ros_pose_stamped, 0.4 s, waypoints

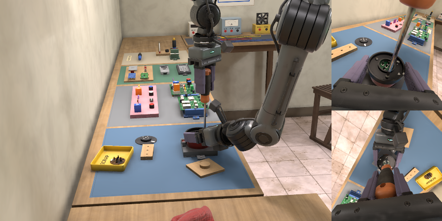R 330 56 210, 1 0 -100, 71 70 1, 33. L 343 37 57, 43 -85 -31, -89 -45 0, 81. Base. Camera 505 1181 544, -5 -94 -33, -100 7 -4
right_pose: {position: {x: 0.3299, y: 0.0558, z: 0.2097}, orientation: {x: 0.388, y: 0.922, z: 0.003, w: 0.004}}
right_gripper: {position: 0.0328}
left_pose: {position: {x: 0.3432, y: 0.0371, z: 0.0573}, orientation: {x: 0.691, y: -0.423, z: 0.499, w: 0.308}}
left_gripper: {position: 0.0806}
base: {forward: 0.0000, left: 0.0000, turn_left: 0.000}

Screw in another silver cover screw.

right_pose: {position: {x: 0.3303, y: 0.0565, z: 0.1984}, orientation: {x: 0.577, y: 0.817, z: 0.004, w: 0.007}}
right_gripper: {position: 0.0195}
left_pose: {position: {x: 0.3432, y: 0.0370, z: 0.0574}, orientation: {x: 0.691, y: -0.423, z: 0.499, w: 0.308}}
left_gripper: {position: 0.0719}
